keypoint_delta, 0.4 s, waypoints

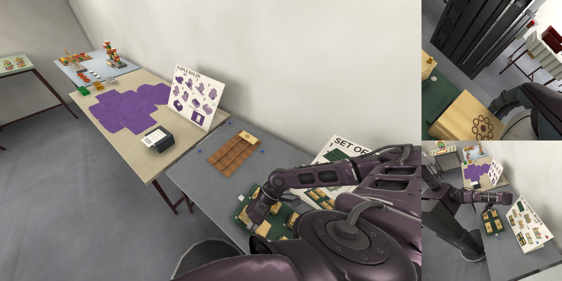R 167 600 122, -1 100 0, -67 -1 -74, 48, tips 13 10 105, 20 70 105, 6 70 105, -8 36 47, -18 35 43. Base. Camera 646, 0 75 66, 100 0 0

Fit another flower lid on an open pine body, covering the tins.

R500500500511501513488501487t500491500i499507500m500507500r500499503l500499503 B500500501
